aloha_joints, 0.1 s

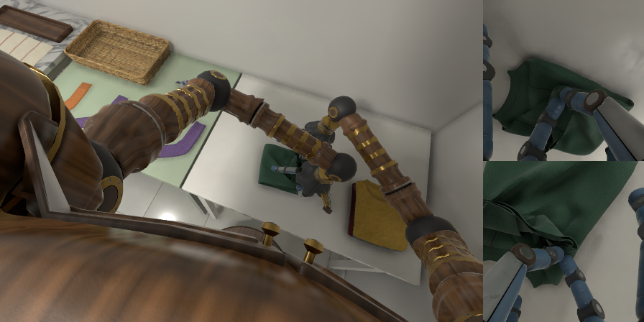R joints 42 38 -86 95 50 -94 58, 578 -63 57, -14 15 -98, 98 -14 -16, 0, tips 0 -13 179, 116 0 177, 0 5 179, -115 0 177. L joints 9 58 -109 101 53 -92 92, 437 -91 58, 7 19 -98, -99 16 -4, 0, tips 0 7 180, 127 0 172, 0 -11 178, -124 0 174. Torso joints 496. Base. Camera 93 21 917, 38 15 -91, 37 -93 0
[0.155, 1.016, -1.894, 1.768, 0.920, -1.608, 1.598, 0.00, 0.000, 0.007, 0.180, 0.127, 0.000, 0.172, 0.000, -0.011, 0.178, -0.124, 0.000, 0.174, 0.731, 0.671, -1.507, 1.655, 0.877, -1.647, 1.013, 0.00, 0.000, -0.013, 0.179, 0.116, 0.000, 0.177, 0.000, 0.005, 0.179, -0.115, 0.000, 0.177, 0.496, 0.000, 0.000, 0.000]

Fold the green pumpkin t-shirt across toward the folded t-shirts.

[0.134, 1.021, -1.895, 1.756, 0.926, -1.618, 1.581, 0.00, 0.000, -0.019, 0.161, 0.130, 0.000, 0.171, 0.000, 0.023, 0.153, -0.129, 0.000, 0.171, 0.755, 0.662, -1.504, 1.658, 0.881, -1.638, 1.005, 0.00, 0.000, 0.011, 0.163, 0.115, 0.000, 0.177, 0.000, -0.031, 0.152, -0.116, 0.000, 0.177, 0.496, 0.000, 0.000, 0.000]
